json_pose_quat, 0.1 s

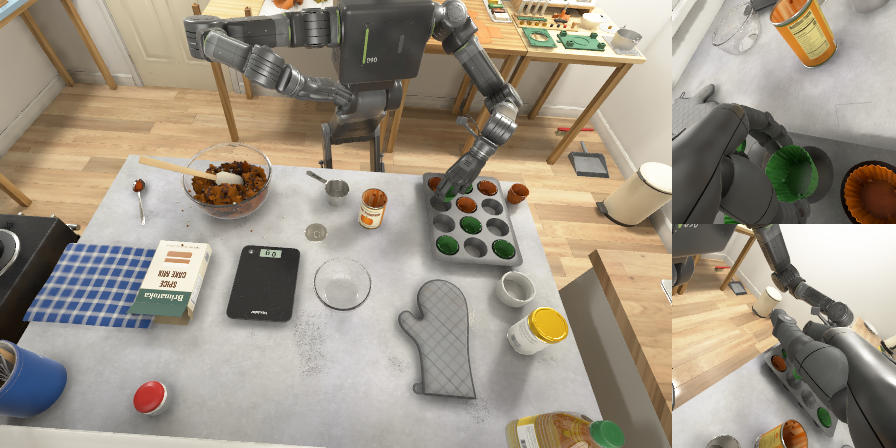R 348 -245 302, -4 25 -97, -15 95 26, 0, tips 64 96 80, 23 81 105, 5 84 111, -13 78 106, -32 68 91. L 492 116 87, -1 0 -100, -48 87 1, 53, tips 15 -13 124, 24 -81 126, 6 -81 125, -10 -41 60, -21 -40 54. Base. Camera 1085 -398 865, -56 15 -82, 20 98 4
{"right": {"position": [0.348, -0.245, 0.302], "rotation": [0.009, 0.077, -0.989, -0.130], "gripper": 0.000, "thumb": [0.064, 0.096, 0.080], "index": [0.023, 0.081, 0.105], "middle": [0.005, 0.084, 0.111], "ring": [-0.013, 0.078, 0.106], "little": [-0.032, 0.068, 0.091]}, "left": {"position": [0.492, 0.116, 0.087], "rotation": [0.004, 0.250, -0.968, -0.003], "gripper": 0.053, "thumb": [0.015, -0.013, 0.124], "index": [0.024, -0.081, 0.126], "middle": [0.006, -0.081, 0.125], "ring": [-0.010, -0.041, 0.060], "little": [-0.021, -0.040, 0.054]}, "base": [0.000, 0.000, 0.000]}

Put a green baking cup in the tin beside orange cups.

{"right": {"position": [0.347, -0.244, 0.303], "thumb": [0.064, 0.095, 0.079], "index": [0.024, 0.081, 0.106], "ring": [-0.013, 0.079, 0.106]}, "left": {"position": [0.498, 0.105, 0.060], "rotation": [0.001, 0.251, -0.968, -0.001], "gripper": 0.038, "thumb": [0.015, -0.018, 0.125], "index": [0.024, -0.079, 0.125], "middle": [0.006, -0.078, 0.124], "little": [-0.021, -0.040, 0.055]}}
